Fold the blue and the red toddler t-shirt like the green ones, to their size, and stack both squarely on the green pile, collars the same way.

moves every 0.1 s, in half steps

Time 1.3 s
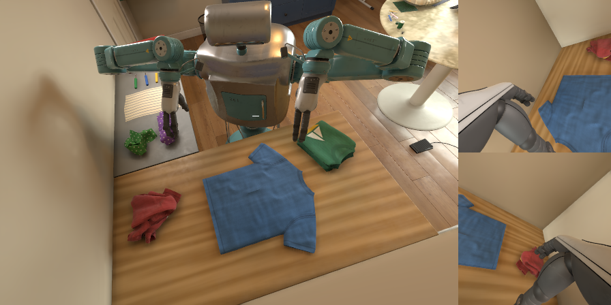C556 R442637373500600500475500403096t515488623i521606624m504606625e382606423 L535626353500600500525500597096t515512623i521394624m504394625e609607383

hold
B497497506
B491488521
B484478538
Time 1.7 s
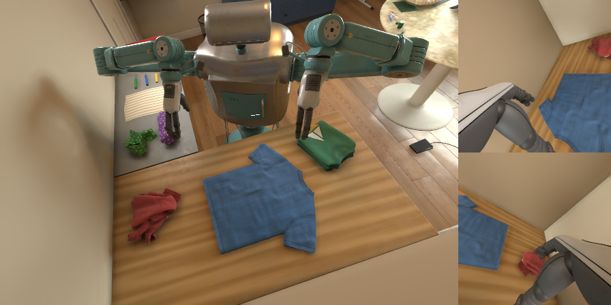C556 R444637373500600500479500402096t515488623i521606624m504606625e382606422 L538626358500600500521500598096t515512623i521394624m504394625e610607388

B479471550
B477468554
B479472548
B485480534
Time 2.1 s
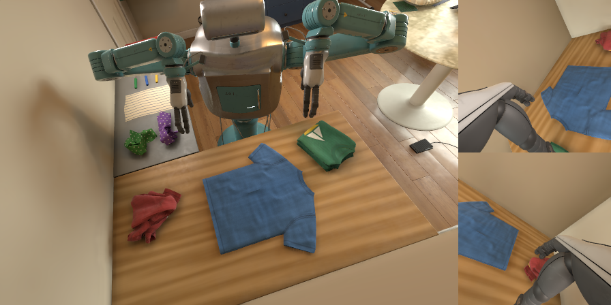C556 R449636378500600500494500400096t515488623i521606624m504606625e380606415 L544625376500600500506500600096t515512623i521394624m504394625e611607417

B494491516
hold
hold
hold
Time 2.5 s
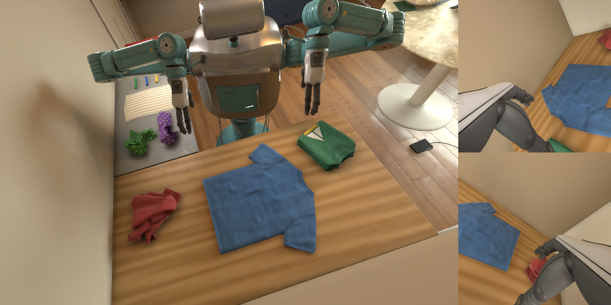C556 R450637377500600500495500400096t515488623i521606624m504606625e380606414 L545626377500600500504500600096t515512623i521394624m504394625e610607422

hold
hold
hold
R500508490500498500500t500505501i500495501m500495500 L487514501500494500500t500496501i500505501m500505500
R501518478500494500500t500510501i500490501m500489500 L475530502500488500500t500490501i500510501m500511500
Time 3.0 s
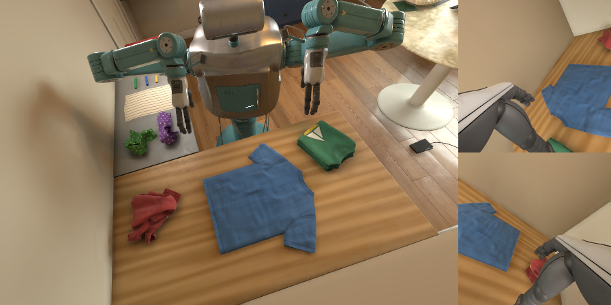C556 R450637376500600500496500400096t515489623i521604625m504605625e380607414 L544626378500600500503500600096t515511623i521396625m504395625e610606421

R502530466500490500500t500511501i500488501m500488500 L463548501500484500500t500489501i500512501m500512500
R502538459500488500500t500513500i500488500m500488500 L456556502500480500500t500487500i500512500m500512500
R502544459500488500500t500512500i500489500m500488500 L452562503500478500500t500488500i500511500m500512500
R501546461500488500500t500512500i500489500m500488500 L454564503500476500500t500488500i500511500m500512500
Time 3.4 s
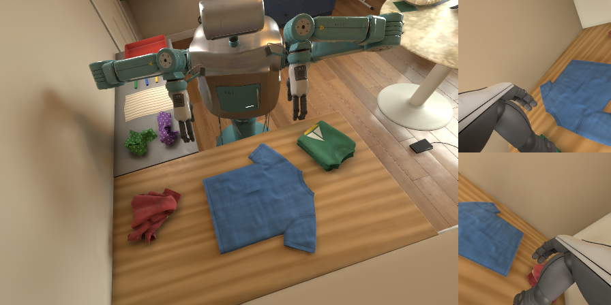C556 R450645369500600500504500400069t515505624i521588626m504589625e379613411 L535638378500600500489500599069t515495624i521412626m504411625e604603414

R503548462500486500500t500513500i500489500m500488500 L455566505500476500500t500487500i500511500m500512500e452478459
R505550464498486500500t500506500i500493500 L459566506500478502500t500489500i500511500m500511500
R504554466498488500500t500509499i500495499m500497499 L459566506500478502500t500492499i500505499m500503499
R504554468500488498500t500499500i500498500m500498500 L462568505500478500500t500501500i500502500m500501500
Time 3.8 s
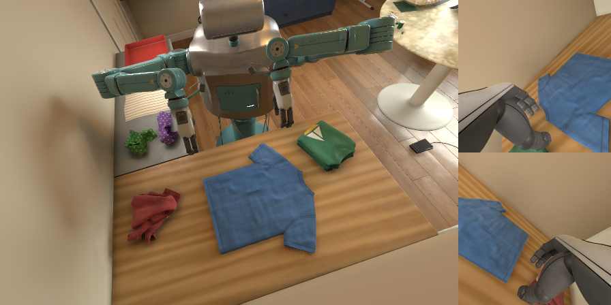C556 R451655361500600500514500401046t515516624i521577625m504578625e378620408 L526652380500600500472500596043t515482624i521425625m504424625e593600405

R503556470500488498500t500503500i500497500m500496500 L464568505500476500500t500498500i500501500m500502500
R505558472498486500500t501510499i500493499m500496500e497526495 L467568508500476500500t501488498i500509498m500505499
R506560475498486500500t502526494i500483496m500491498 L469568509500476500500t500499500i500501500m500501500
R506560477500488500500t500501500i500499500m500499500 L471570509500478502500t500493499i500505500m500503500e433512461
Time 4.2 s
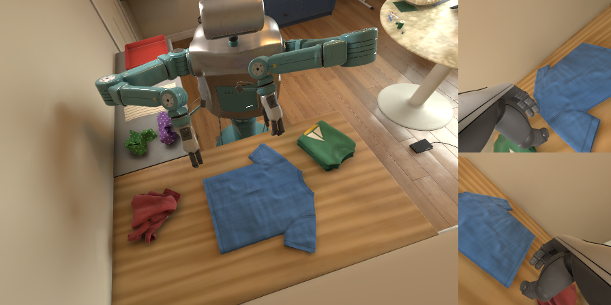C556 R452668355500600500523500403027t516528623i521568624m504573625e378626407 L519667381501600500456500590033t516476623i521430624m504426624e578601395

R505562479500492500500t499491502i500506502 L471570509500480502500t499505501i500496501m500500501
R505564481500494500500i500509502 L475570510500484500500
R505570481 L477572509500486500500m500499500
R506572483t500498500 L479570509500488500500i500499500
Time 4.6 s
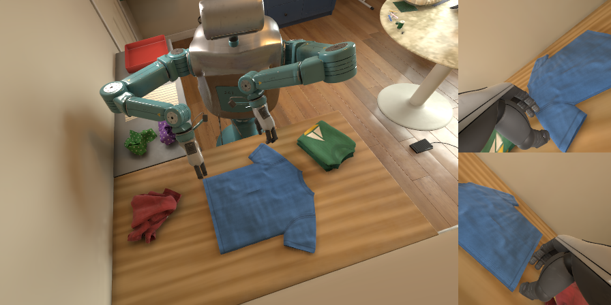C556 R453682350500600500528500404039t515520625i521574625m504574625e379633405 L514682383500600500445500584038t515480624i521426625m504426625e564607387

R505560489 L484558508500490500500
R501540494 L490540508
R500520498 L495520505500498502500
hold
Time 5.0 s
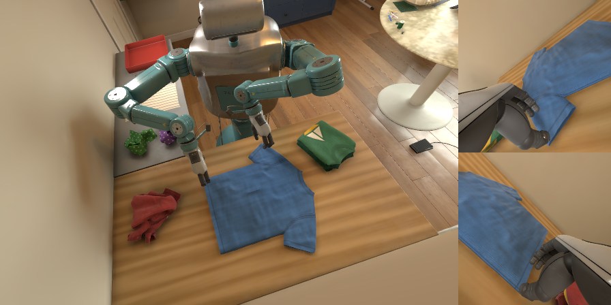C556 R453691349500600500528500404039t515519625i521574625m504574625e380638404 L511691385500600500441500581039t515480624i521426625m504426625e557613384

hold
R500500500
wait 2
R500506500e500496500 L500506500
R502512500 L500512500
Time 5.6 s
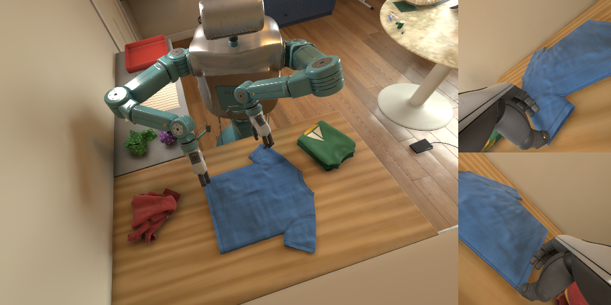C556 R453692349500600500528500404039t515519625i521574625m504574625e380638404 L511692385500600500441500581039t515480624i521426625m504426625e557613384

R502520500 L500520500
R500524500 L500524500
R500526500 L500526500
R500526500 L500526500
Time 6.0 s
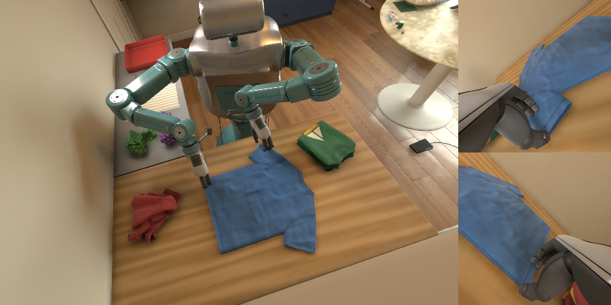C556 R453697349500600500528500404039t515519625i521574625m504574625e380640403 L511697385500600500441500581039t515480624i521426625m504426625e556616383

R500526500 L500526500e491510496
R500526500 L500526500
R500520500 L500520500
R500514500 L500514500
